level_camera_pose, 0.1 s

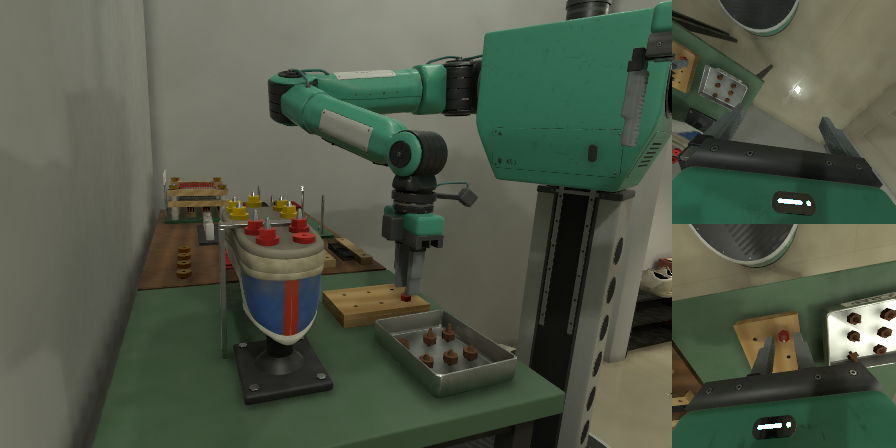R 124 235 644, 0 100 -1, 35 -1 -94, 28. L 348 -10 400, 0 100 0, 69 0 -72, 110. Camera 286, 1 21 98, 100 -4 0
R531559411500600499535499406028 L587498350500600500569500428110

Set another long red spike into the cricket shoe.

R531562411500600499536500407028
